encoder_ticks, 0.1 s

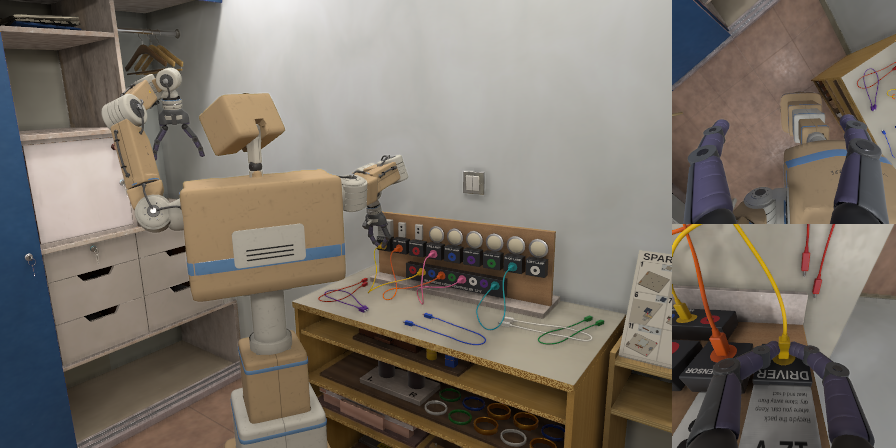R joints 102 53 -115 70 -74 -2 72, 453 -540 158, 13 -21 -97, 83 56 -1, 6, tips 0 -12 145, 0 11 145. L joints 161 13 -147 66 80 115 14, 333 200 588, 15 -1 -99, 0 -100 1, 126, tips 0 75 146, 0 -74 147. Torso joints 588. Base. Camera -1449 216 741, 93 -28 -23, -30 -95 -5
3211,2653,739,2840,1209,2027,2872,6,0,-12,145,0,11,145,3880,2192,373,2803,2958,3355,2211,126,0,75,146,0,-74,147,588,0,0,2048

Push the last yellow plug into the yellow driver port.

3211,2655,739,2837,1214,2022,2870,0,0,1,139,0,-9,136,3879,2191,374,2802,2957,3355,2210,126,0,75,146,0,-74,147,588,0,0,2048
